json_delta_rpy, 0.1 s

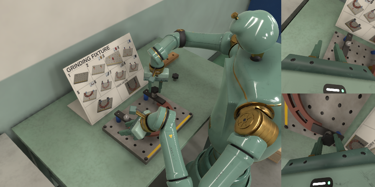R 433 -89 124, -1 1 -100, 99 13 -1, 35. L 507 198 157, 70 -19 -68, -27 -96 -1, 39. Base. Camera 351 804 960, 12 -71 -70, -98 -20 3

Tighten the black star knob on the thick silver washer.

{"right": {"grip": 0.23}}
